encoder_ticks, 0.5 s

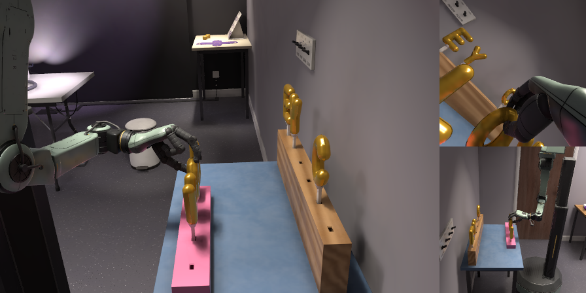R joints -90 -26 110 -87 -86 85, 332 219 213, 76 -6 -64, 64 20 74, 24, tips 20 32 148, 31 76 150, 8 75 150, -14 52 67. Torso joints 775. Base. Camera 701 -693 670, -27 88 -39, 96 28 -4
1022,1751,3298,1063,1074,3019,24,20,32,148,31,76,150,8,75,150,-14,52,67,775,0,0,2048

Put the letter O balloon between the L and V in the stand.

1022,1753,3282,1063,1075,3032,10,20,43,146,30,71,149,7,70,148,-14,52,67,775,0,0,2048
